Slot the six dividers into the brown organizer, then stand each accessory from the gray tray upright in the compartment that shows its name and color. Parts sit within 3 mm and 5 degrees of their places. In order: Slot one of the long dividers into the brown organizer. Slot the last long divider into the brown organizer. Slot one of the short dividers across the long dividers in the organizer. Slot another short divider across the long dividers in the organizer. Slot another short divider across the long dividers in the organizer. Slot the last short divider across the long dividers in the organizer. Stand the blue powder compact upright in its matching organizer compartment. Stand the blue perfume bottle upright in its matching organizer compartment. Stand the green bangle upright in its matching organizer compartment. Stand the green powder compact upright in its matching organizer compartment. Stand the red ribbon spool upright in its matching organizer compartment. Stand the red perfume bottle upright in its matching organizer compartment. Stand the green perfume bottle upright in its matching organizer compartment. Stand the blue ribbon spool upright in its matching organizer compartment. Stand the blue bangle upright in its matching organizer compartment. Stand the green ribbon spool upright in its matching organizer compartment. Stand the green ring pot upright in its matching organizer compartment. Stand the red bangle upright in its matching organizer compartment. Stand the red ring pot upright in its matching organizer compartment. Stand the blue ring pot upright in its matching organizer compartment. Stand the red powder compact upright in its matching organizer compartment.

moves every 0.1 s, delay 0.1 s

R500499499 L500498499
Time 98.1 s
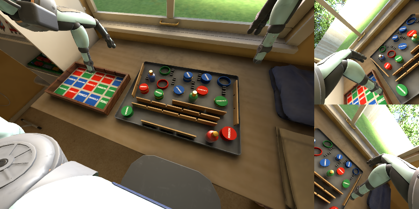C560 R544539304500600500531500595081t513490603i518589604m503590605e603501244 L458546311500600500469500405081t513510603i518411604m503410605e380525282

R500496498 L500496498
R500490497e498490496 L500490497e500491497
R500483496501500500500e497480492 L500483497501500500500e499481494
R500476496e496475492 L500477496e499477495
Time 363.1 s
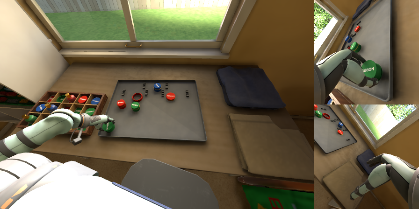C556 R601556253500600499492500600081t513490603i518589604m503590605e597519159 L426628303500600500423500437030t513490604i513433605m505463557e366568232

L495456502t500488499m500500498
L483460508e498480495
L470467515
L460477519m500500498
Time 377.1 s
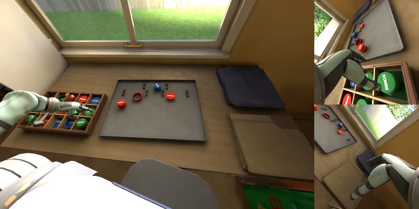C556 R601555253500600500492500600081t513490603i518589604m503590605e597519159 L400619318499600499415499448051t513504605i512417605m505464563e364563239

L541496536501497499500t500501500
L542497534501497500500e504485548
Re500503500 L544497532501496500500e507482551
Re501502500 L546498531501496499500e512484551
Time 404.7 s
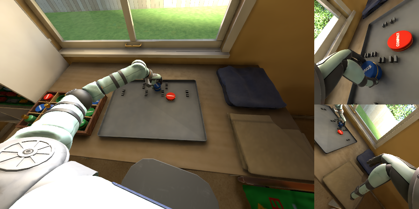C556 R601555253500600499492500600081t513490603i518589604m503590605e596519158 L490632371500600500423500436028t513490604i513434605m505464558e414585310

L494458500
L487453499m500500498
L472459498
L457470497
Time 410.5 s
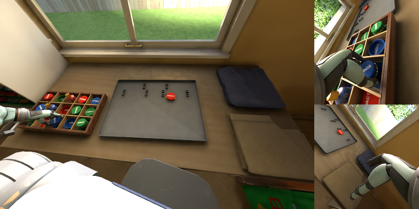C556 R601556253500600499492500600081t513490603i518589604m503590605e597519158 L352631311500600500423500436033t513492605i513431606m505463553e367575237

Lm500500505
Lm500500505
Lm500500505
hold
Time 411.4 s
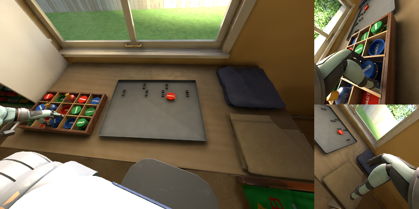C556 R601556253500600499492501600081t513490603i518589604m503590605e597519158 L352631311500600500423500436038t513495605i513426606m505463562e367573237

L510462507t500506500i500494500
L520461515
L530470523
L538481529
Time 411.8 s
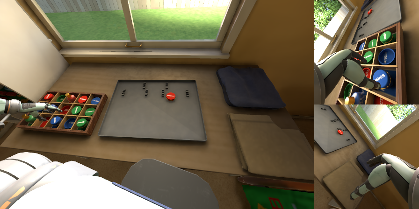C556 R601556253500600500492500600081t513490603i518589604m503590605e597519159 L358615316499600500423500436046t513501605i513421606m505463562e365565238

L543489531e498490519
L546493530
L547495528
L547497526
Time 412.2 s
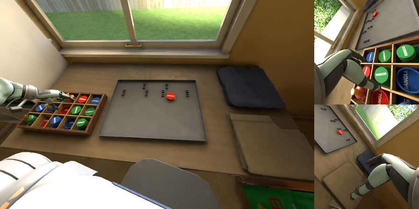C556 R601556253500600499492501600081t513490603i518589604m503590605e597519158 L376611330499600499423499436047t513502605i513421606m505463562e364561247

L548498525
L549499524
L550498522
L551498520
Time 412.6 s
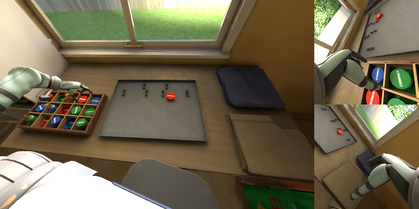C556 R601556253500600499492501600081t513490603i518589604m503590605e597519158 L398611341499600499423499436047t513502605i513421606m505463562e365557259

L552498519e509482535
L553498517e511482536
Re500499500 L552498515e513493534
Re500498500 L552497514e514509532
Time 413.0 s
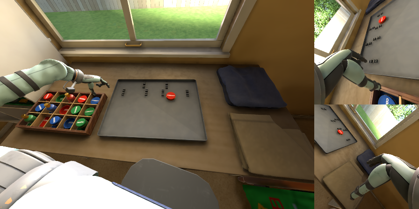C556 R601555253500600499492501600081t513490603i518589604m503590605e597519158 L420611349499600499423499436047t513502605i513421606m505463562e370550274

L553498512
L554498511
L555498509
L555498507
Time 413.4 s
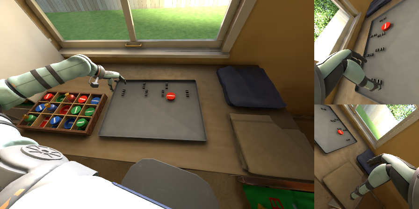C556 R601555253500600499492501600081t513490603i518589604m503590605e597519158 L443611354499600499423499436047t513502605i513421606m505463562e378561288

L555498505
L555498503
L555498500
L554499498
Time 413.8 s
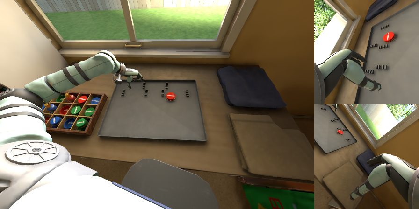C556 R601555253500600499492501600081t513490603i518589604m503590605e596519158 L464611357499600500423499436047t513502605i513421606m505463562e388569299

L554500497
L554501496
L553505494
L551509492
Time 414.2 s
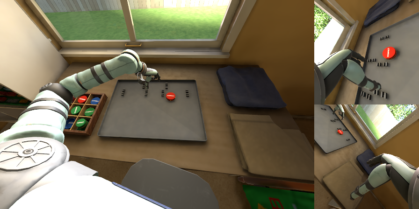C556 R601555253500600499492501600081t513490603i518589604m503590605e596519158 L491612356499600500423499436047t513502605i513420606m505463562e409577312

L545517491
L536524492
L521527495
L508525497
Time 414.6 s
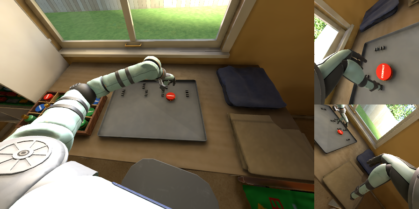C556 R601555253500600499492501600081t513490603i518589604m503590605e596519158 L510621353499600500423499436047t513502605i513420606m505463562e422584314

L501515498
L498504499
hold
hold
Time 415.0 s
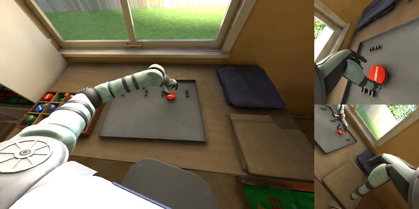C556 R601555253500600500492500600081t513490603i518589604m503590605e596519158 L511627352500600500423500436047t513502605i513421606m505463562e423587313

hold
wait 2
L498499499
hold
hold
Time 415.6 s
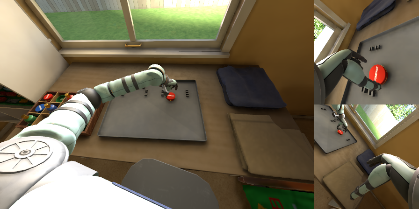C556 R601555253500600499492500600081t513490603i518589604m503590605e596519158 L510627352500600500423500436047t513502605i513421606m505463562e423587313

hold
L499505500
L500512501
L500515500
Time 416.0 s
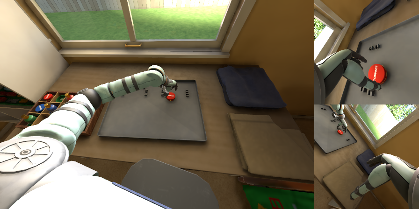C556 R601555253500600500492500600081t513490603i518589604m503590605e596519158 L510630353500600500423500436047t513502605i513421606m505463562e423588312

L499514499
L499511499
L499509499
L499505499
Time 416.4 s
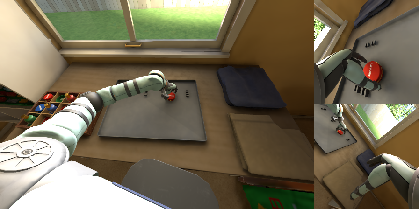C556 R601555253500600500492500600081t513490603i518589604m503590605e596519158 L510636353500600500423500436047t513502605i513420606m505463562e424591310

L499501500
L499499500
hold
Lt500497500i500502500
Lt500495500i500504500
hold
Lt500496500i500504500
Lt500496500i500504500
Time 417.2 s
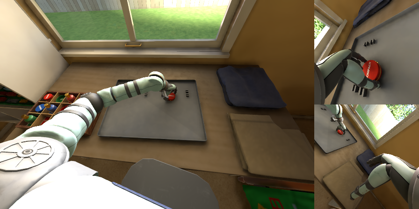C556 R601555253500600499492500600081t513490603i518589604m503590605e596519158 L510636353500600500423500436039t513496605i513425606m505463562e424591310

Lt500496500
Lt500496500i500504500
Lt500499500i500502500
Lt500494500i500507500m500500498
Lt500489500i500511500m500500497
Lt500488500i500511500
L500497499t501487499i501513499m500500497
L500493499
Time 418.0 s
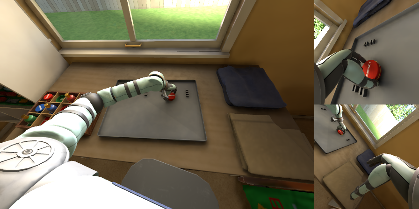C556 R601555253500600500492500600081t513490603i518589604m503590605e596519158 L510636353500600500423500436035t513494605i512428606m505463559e424591310

L499481499m500500497
L498469500i501512499
L494459501
L488453502t500487499m500500498
